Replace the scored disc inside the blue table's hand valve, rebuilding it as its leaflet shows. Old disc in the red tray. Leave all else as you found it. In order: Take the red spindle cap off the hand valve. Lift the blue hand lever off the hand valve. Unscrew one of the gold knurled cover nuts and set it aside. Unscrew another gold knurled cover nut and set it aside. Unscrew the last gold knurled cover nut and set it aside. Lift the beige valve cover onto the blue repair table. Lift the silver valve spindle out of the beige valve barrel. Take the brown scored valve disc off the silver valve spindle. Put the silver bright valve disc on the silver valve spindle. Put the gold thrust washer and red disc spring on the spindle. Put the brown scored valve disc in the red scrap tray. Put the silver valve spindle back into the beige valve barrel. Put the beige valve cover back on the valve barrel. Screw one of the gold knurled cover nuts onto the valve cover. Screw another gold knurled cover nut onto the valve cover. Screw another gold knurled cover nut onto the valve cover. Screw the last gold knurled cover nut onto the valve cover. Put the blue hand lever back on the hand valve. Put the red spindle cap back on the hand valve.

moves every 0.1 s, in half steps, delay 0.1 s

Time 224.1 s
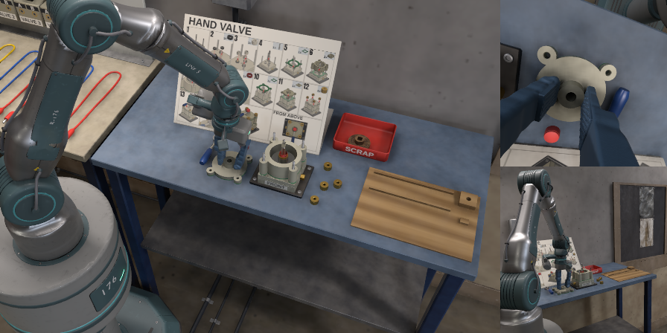C548 R482761487492600503406491534031e428629453

R498490498
R498476498
R500450498
R502418498
R512394495
R528384491
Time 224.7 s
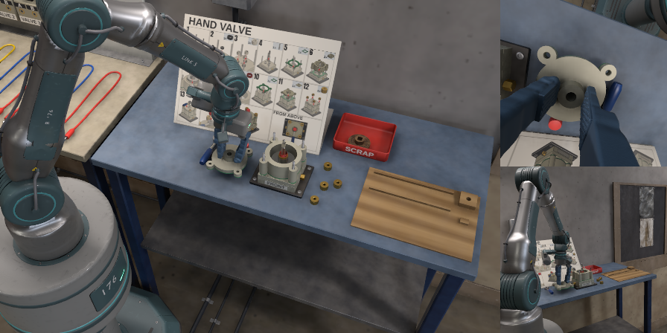C548 R483752487492600503406491534031e423626450

R549392486
R571404483
R591426478
R605448475
R601476475
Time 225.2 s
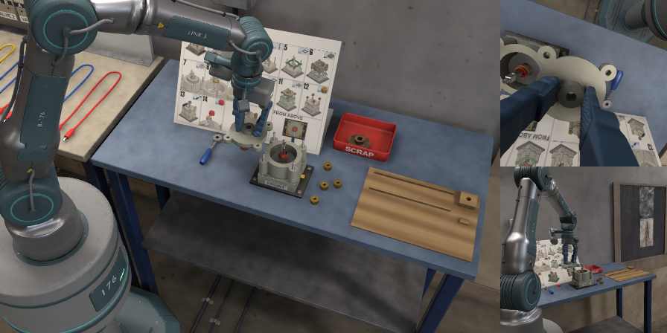C548 R498726484492600503407491534031e423625446

R585498478
R553508485
R522504493
R502498498
hold
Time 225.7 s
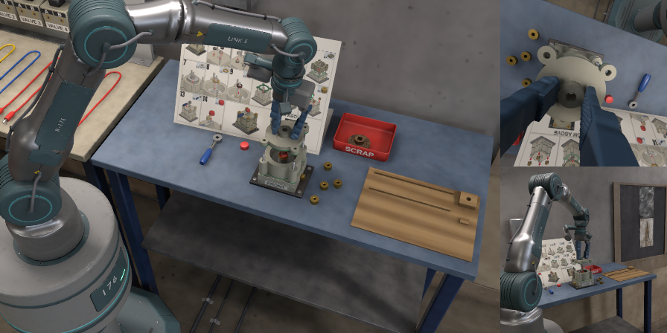C548 R517725480491600503407491534031e436632447

hold
R498506500
R496516502
R496524502
R498524500
